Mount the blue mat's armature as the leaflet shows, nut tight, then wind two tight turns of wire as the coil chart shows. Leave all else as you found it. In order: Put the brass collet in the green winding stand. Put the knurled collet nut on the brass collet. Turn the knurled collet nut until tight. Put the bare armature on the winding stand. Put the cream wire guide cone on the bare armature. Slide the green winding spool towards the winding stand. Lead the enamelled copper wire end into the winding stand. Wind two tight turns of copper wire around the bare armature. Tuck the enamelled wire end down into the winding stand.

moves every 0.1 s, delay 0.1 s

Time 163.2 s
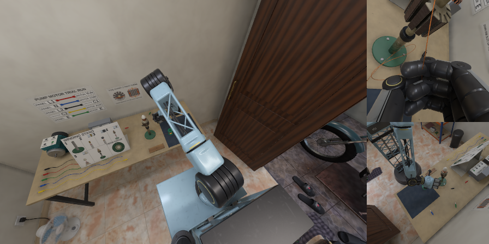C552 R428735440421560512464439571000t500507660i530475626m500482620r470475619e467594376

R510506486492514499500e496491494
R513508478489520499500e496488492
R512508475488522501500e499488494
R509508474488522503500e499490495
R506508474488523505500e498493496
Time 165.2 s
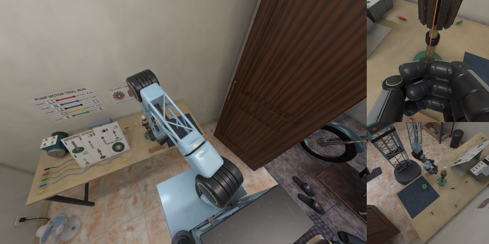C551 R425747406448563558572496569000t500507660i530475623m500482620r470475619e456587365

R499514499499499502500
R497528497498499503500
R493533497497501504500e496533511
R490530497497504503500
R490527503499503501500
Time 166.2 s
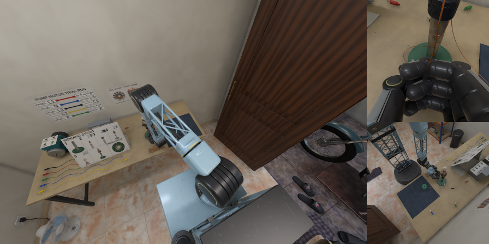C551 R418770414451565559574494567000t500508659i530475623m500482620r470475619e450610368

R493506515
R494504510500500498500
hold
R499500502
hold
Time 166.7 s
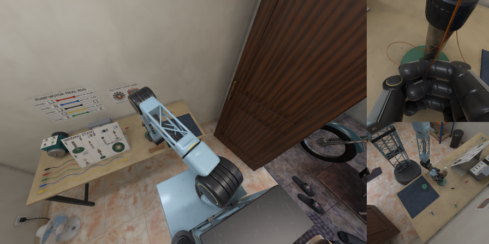C551 R416773418454567558572490568000t500508659i530475623m500482620r470475619e449611367

hold
Ri500500501
hold
Ri500500502
R502500502502495498500
R505500505505489496500
R508500510509483495500
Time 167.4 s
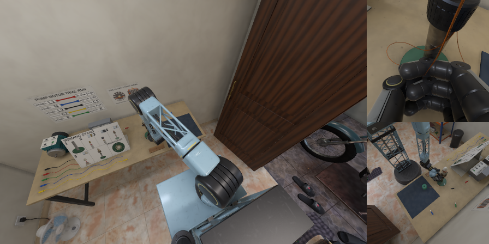C551 R417773419451566557567486573000t500508659i530475624m500482620r470475619e449612367

R508500513511479495500e502512504
R507500515512477495500i500501500e502513504
R504499516513477495500e503514505
R503498518514477496500i500502499e503515505
R502498518514477497500i500501500e503517505
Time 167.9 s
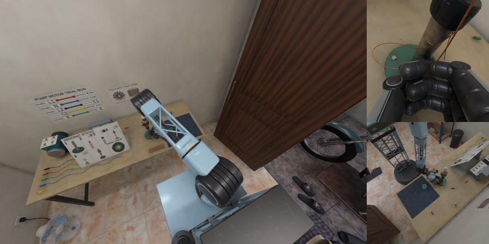C551 R419771427435559548530462587000t500508659i530475623m500482620r470475619e450618369

R503498514510476497500t500509493e507513508
R505497510505474497500i500499500e510509510
R510495510504474496500
R512492513505474496500t500509493
R511488517507474496500
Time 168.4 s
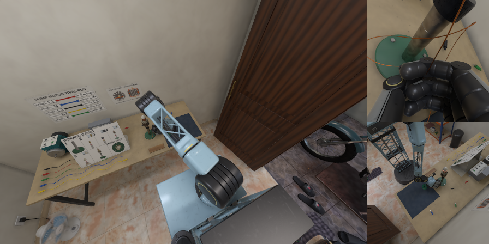C551 R422769433422559522486449585000t500509658i530475623m500482620r470475619e454623374

R509485520509475496500t500509493
R504483522511476496500
R499482522512477497500t500509493e502506502
R498488515509484499500
R499495506
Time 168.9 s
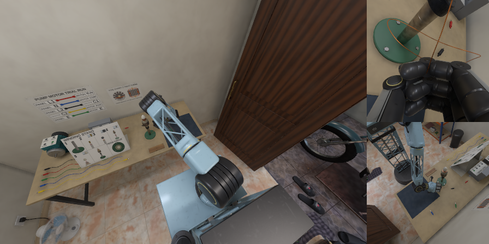C552 R423760443421562501452437561000t500509658i530475623m500482620r470475619e457625376

hold
R500500501500500500500
hold
hold
R492495508507493501500
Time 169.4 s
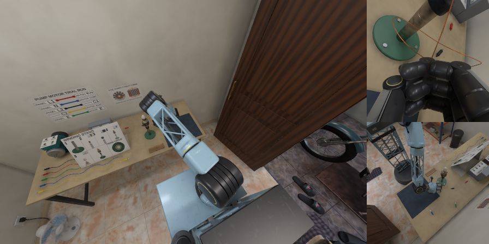C551 R423760443422562501451437560000t500509658i530475623m500482620r470475619e457625376

R484489516514485501500
R478486518517481501500
R476487516517480501500
R472488512517480501500
R470489510517481501500
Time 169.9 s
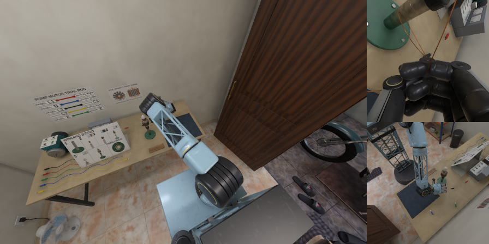C551 R411754451422562493438424521000t500509658i530475623m500482620r470475619e455629375

R468488507518482502500
R470487505518482503500
R471485503519483503500
R472484501520484502500e486498488
R475481500522484501500
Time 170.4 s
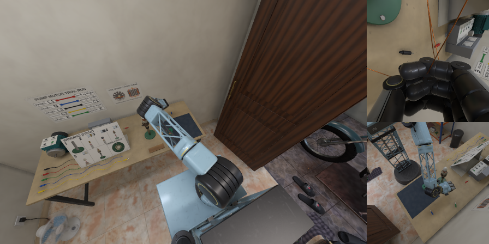C552 R395746453423562488442423473000t500509658i530475623m500482620r470475619e450631371

R477479499523485501500
R480477498523487501500
R482476497522489501500
R491474499519491500500
R502472504514495499500
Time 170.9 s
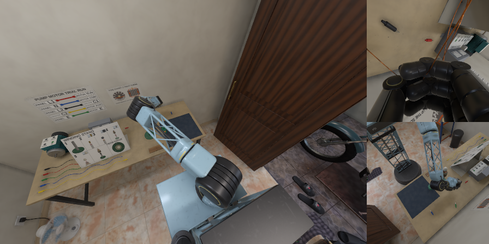C551 R386734452424564496454442433000t500509658i530475623m500482620r470475619e442621362

R515478511507502498500t500509493
R523484514501508497500
R527486512499510496500e498484495
R526484509501508496500
R516478502507502497500t500509493
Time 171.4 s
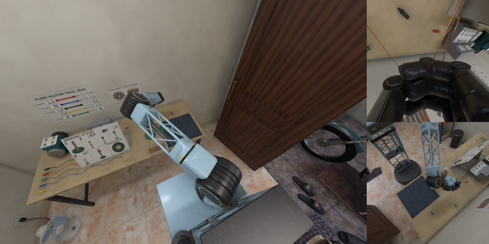C552 R397725458427568509445450434000t500509658i530475623m500482620r470475619e440611358

R504471496514497498500
R498468491517495498500
R497468488518495499500e484476468
R499469486519496499500
R500471486518497500500
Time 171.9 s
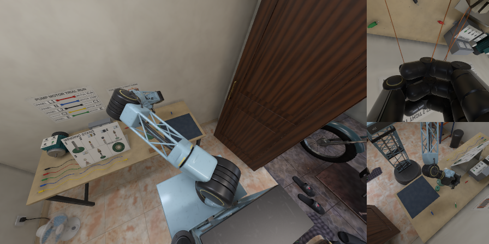C552 R398709453427564525449474418000t500509657i530475624m500482620r470475619e433598343

R501481491511498500500
R501492498
hold
hold
hold
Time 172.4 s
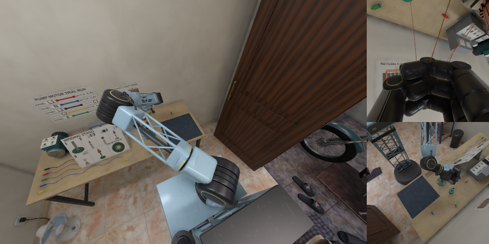C552 R398705450427561530450482415000t500509657i530475624m500482620r470475619e431595338

hold
hold
hold
hold
hold
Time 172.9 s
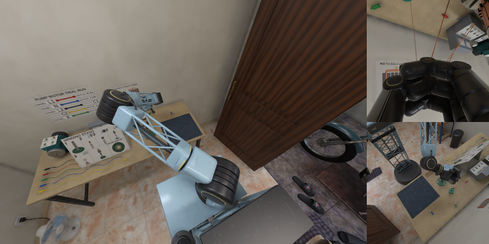C551 R398705450427561530450482415000t500509657i530475624m500482620r470475619e431595338

Re508489506
Re516479512
Re520477516
Re521477516
Re522478516
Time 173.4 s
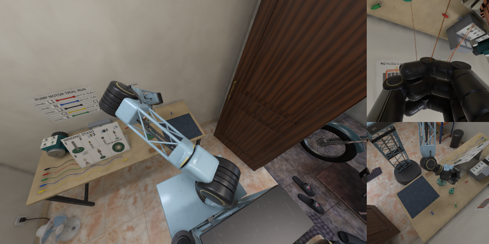C552 R398705450427561530450482415000t500509657i530475624m500482620r470475619e438586344

Re523479516
Re523481516
Re524482516
Re524484516
Re524486516
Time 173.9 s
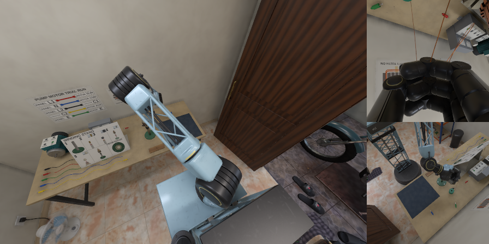C552 R398705450427561530450482415000t500509657i530475624m500482620r470475619e450577352

Re525486516
Re525488516
Re525489515
Re525490515
Re526491515
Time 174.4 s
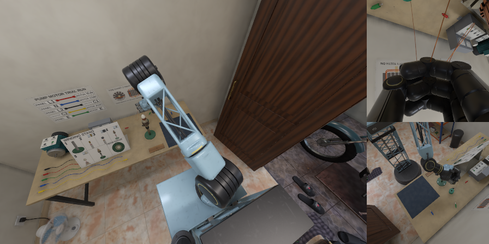C552 R398705450427561530450482415000t500509657i530475624m500482620r470475619e463571360

Re526492515
Re526494515
Re522496513
hold
hold
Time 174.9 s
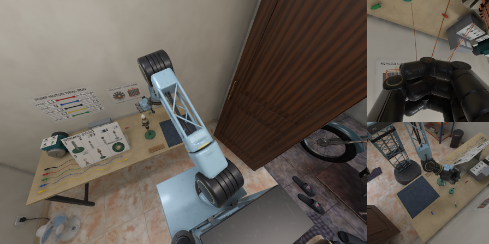C552 R398705450427561530450482415000t500509657i530475624m500482620r470475619e473568367

hold
hold
hold
R501491492506501499500
R502483484514502499500
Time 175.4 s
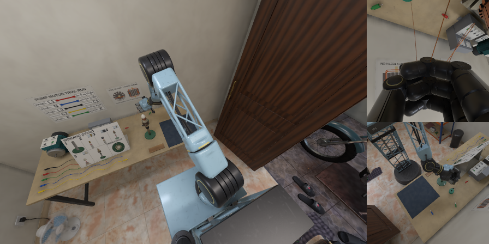C552 R398704449427560532450485415000t500509657i530475624m500482620r470475619e473567365

R502479478517503498500
R503482478516505497500
R503486480515508497500
R504487480514510497500
R503490485510508498500
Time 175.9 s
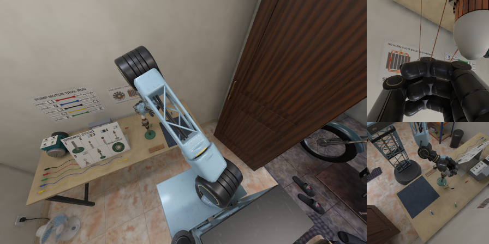C552 R400696438434550556441511420000t500509657i530476625m500482620r470475619e458560345

R502494494
hold
hold
R500498499500500499500
R500498499500501499500
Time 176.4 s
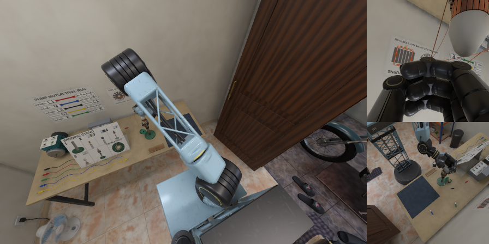C551 R401694437436548560439515422000t500509657i530476625m500482620r470475619e455560342

R507498502496508502500
R515497503493517505500
R521497502491522507500
R522498502490523508500
R523500503490523510500
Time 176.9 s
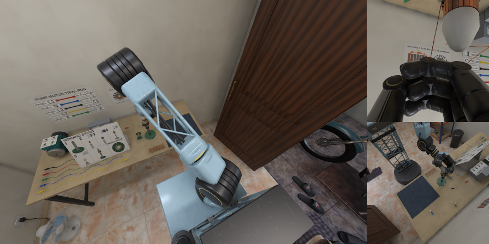C551 R409694439450549571418499443000t500509657i530476625m500482620r470475619e454557338

R524502502490522511500
R524505499489521512500
R523506498489520513500
R523508498489519514500
R522510496490519514500
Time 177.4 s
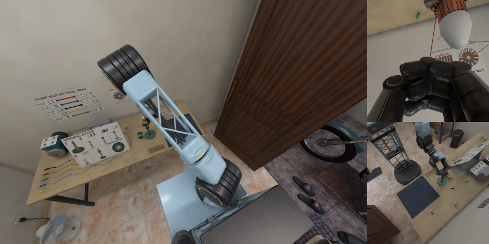C552 R421697439466553577407469480000t500509657i530475625m500482620r470475619e457555339

R521511494490519514500
R519512492490519515500
R517513491490519515500
R516513489491519516500
R513514486492518517500
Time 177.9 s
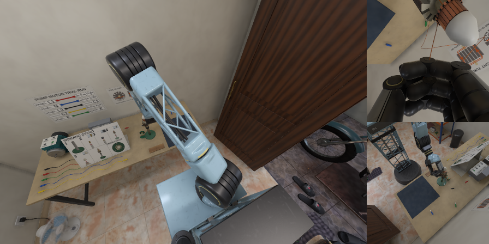C552 R431704435478559578420443520000t500509657i530475624m500482620r470475619e461555344

R512514485493518517500
R510515485493518517500e509504514
R508516484493518517500e510505515
R505515483493518517500
R503513483493518517500
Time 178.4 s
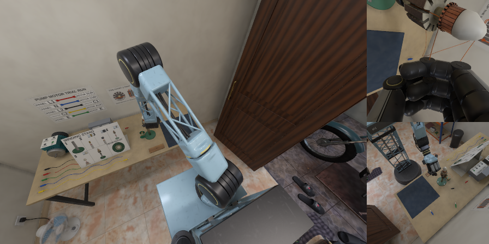C552 R436712426485563576454427551000t500509657i530475624m500482620r470475619e465557350

R500512482494518518500
R498513482494518518500
R497514482494518518500
R495514482494518518500
R494513482494518517500
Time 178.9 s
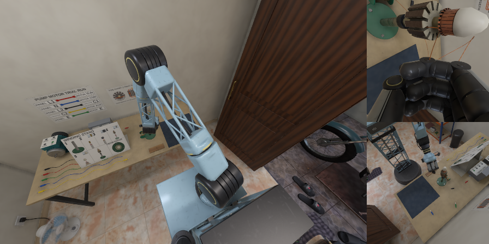C552 R435720417489568573501427568000t500509657i530475624m500482620r470475619e468561357

R493511483494518518500
R492511483495518518500
R491511484495518518500
R489511484495518518500
R488509484495517518500
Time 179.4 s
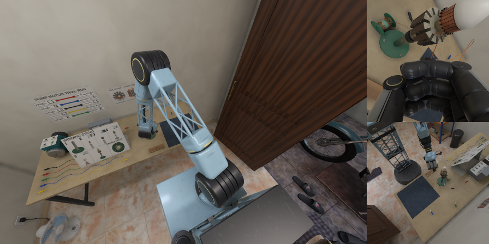C552 R430726408491572569547442566000t500509657i530476625m500482620r470475619e470566362

R486509484495517519500
R484508485495517520500
R483507486496516520500
R483507487496515519500
R488504490498510513500
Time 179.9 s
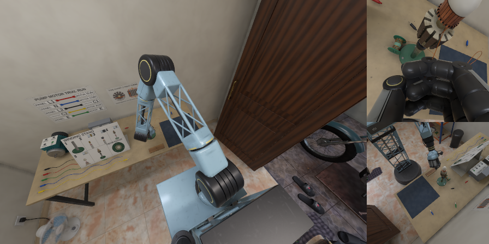C552 R422731402488575565582471549000t500509657i530477627m500482620r470475619e473572369

hold
hold
hold
hold
R500500496501499500500
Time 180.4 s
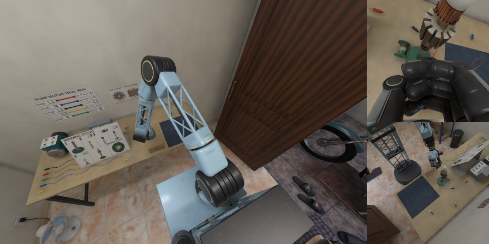C552 R420731401487575565585475546000t500509657i530477627m500482620r470475619e474573370

hold
hold
hold
hold
hold
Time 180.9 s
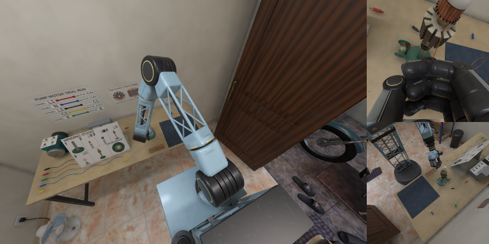C552 R421731401487575565586476546000t500509657i530477627m500482620r470475619e474574371

hold
hold
hold
hold
hold
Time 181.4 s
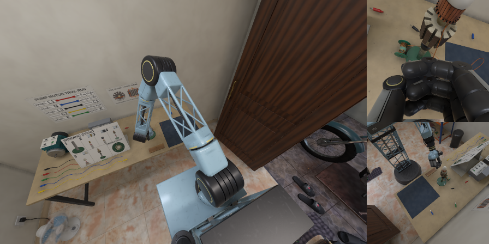C552 R421731401487575565586476546000t500509657i530477627m500482620r470475619e474574371

hold
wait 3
R496510494502500509500
R494520492503500516500
R505521495505491512500t500509493
R518515498508479504500
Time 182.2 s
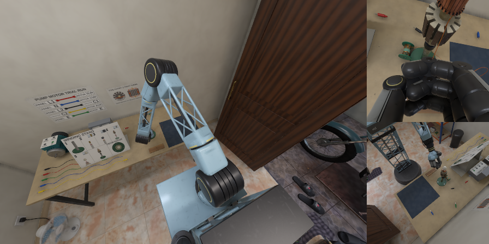C552 R419736400477572566588487545000t500509657i530477627m500482620r470475619e478582377

R527515502509473499500
R528519505509474498500
R517526504506482501500
R504532499503491504500
R494534501501498506500m500495499
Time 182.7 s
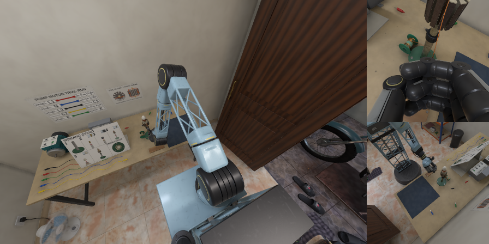C552 R428747402453564560567481572000t500509657i530475624m500482619r470475619e487595388

R491534504500501506500
R490532509499503505500
R490530514498504503500
R488527517498505501500
R487524519497505499500
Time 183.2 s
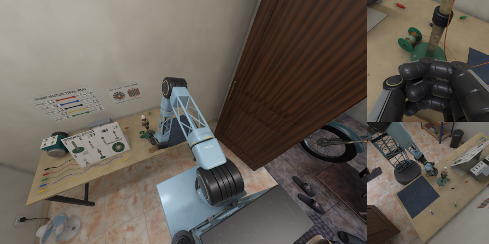C551 R423764407451562561572488569000t500509657i530475623m500482619r470475619e487614392

R491514513497504498500
R496504505
hold
R500500500500500500500
hold
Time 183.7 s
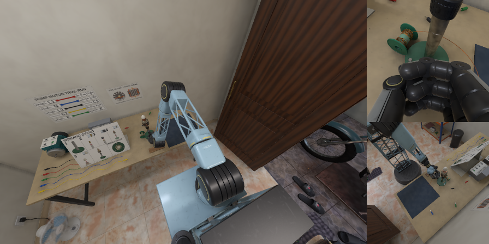C551 R419769412455564562575489566000t500509657i530475623m500482619r470475619e485616392

R500500501
R496504507498502499500
R490509514496504499500
R489509515
R493506511499501499500
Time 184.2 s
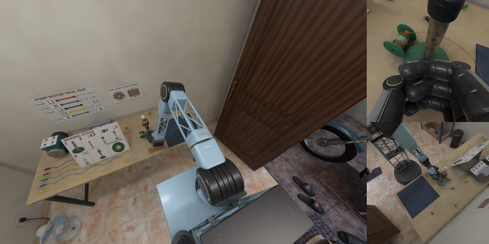C552 R417771415457567561577491563000t500509657i530475623m500482619r470475619e484618392

R497502506
hold
hold
hold
hold
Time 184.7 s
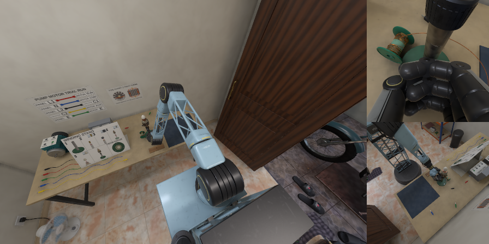C552 R415773418458567561577490563000t500509657i530475623m500482619r470475619e483618391

hold
R500499499
R502499489
R505498478
R506496472
R507494471
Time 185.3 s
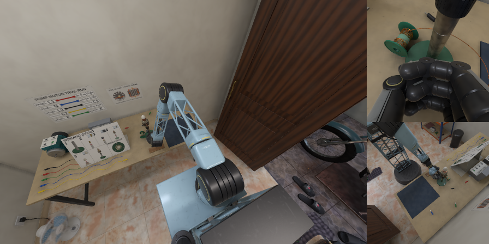C551 R417771410458567561577491563000t500509657i530475623m500482619r470475619e482618391

R509491469
R511487467
R512483466
R513480466
R513476470
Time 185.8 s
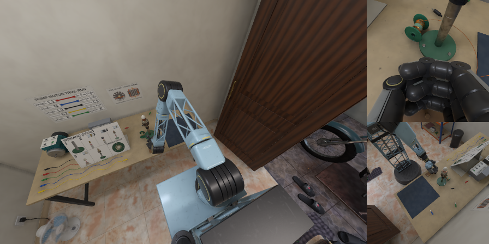C552 R423764392458567561577491563000t500509657i530475623m500482619r470475619e481612389

R513471475501501501500
R510465483502502504500
R508460489502503506500
R506455496503504507500
R505452499503505507500e511467495
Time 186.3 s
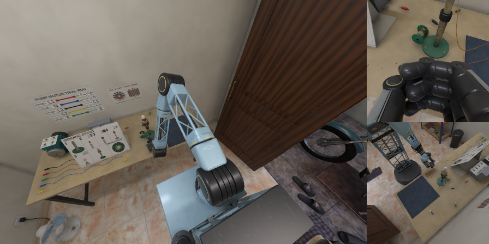C552 R429744384456562564580495560000t500509657i530475623m500482619r470475619e485599388

R505451501503505507500e512465493
R505454501503504507500
R503471501
hold
hold
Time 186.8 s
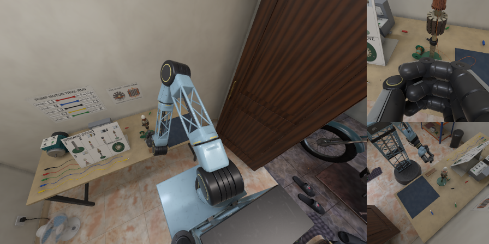C551 R430725384454556569583500556000t500509657i530475623m500482619r470475619e490586386

hold
hold
Rt500495503i500502506
R500500500t500490504i500504508
Rt500490505i500504508
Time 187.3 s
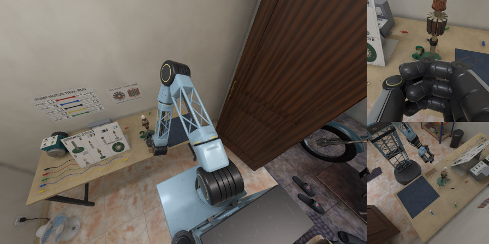C552 R430726384454556569583500556000t500505660i530476627m500480619r470475619e490586386

Rt500488506i500505508m500495499
Rt500488506i500505508m500496500
Rt500488505i500505508
Rt500489503i500506507
Rt500490502i500506507
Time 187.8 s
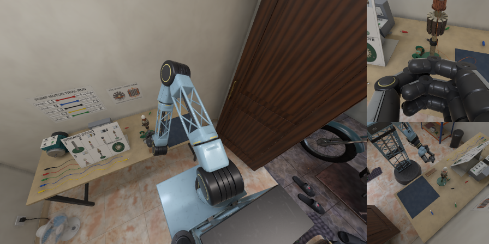C552 R430726384454556569583500556000t500489667i530483639m500475620r470475619e490586386

Rt500490502i500506507
Rt500490502i500507507
Rt500490501i500507507
Rt500490501i500507507
R501500501500499500500t500490501i500507506
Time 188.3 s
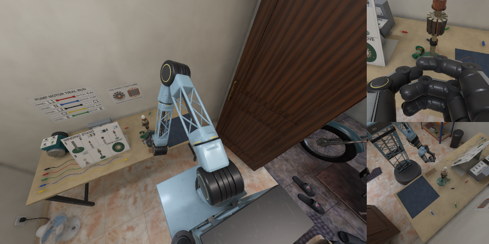C552 R430726384454556569583500556000t500475669i530493649m500475619r470475619e490586386

R507499507501493499500t500490501i500508506
R513498514502486497500t500490500i500508506
R516497517502483496500t500490500i500508506
R516497517501482496500t500490500i500509506
R516497517501482496500t500490500i500509505
